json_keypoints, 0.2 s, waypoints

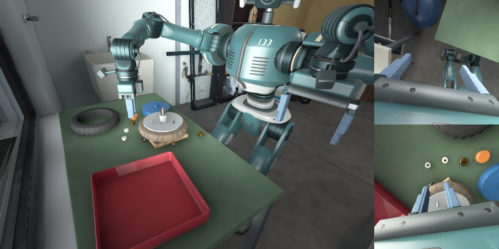R 544 -153 106, 0 -1 -100, -57 -82 1, 33. L 328 320 195, -2 1 -100, -1 -100 -1, 110. Base. Camera 781 415 412, -57 -64 -52, -76 65 3
{"right": {"points": [543.3, -151.9, 225.7, 558.6, -131.4, 105.5, 528.8, -174.9, 105.9]}, "left": {"points": [330.3, 318.9, 315.2, 327.7, 255.0, 194.6, 329.1, 385.0, 195.8]}, "base": [0.0, 0.0, 0.000]}

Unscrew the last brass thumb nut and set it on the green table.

{"right": {"points": [489.2, -144.4, 247.2, 511.8, -132.5, 127.0, 466.1, -158.8, 127.3]}, "left": {"points": [330.3, 319.0, 315.2, 327.8, 255.1, 194.6, 329.1, 385.1, 195.8]}, "base": [-0.2, -0.2, 0.000]}
